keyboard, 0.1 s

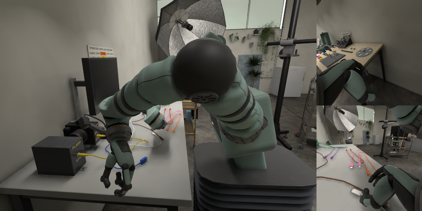R -17 378 860, -38 74 56, 82 0 57, 10, tips 14 23 90, 14 56 92, 5 37 62. L -110 281 306, -32 87 -38, -76 0 65, 13, tips 14 -22 90, 14 -57 92, 5 -37 62. Base. Camera 423, -1 27 96, 100 2 0

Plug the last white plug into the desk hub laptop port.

R> a2 f4 w3 z3 thumb 1 -2 0 index 0 1 0
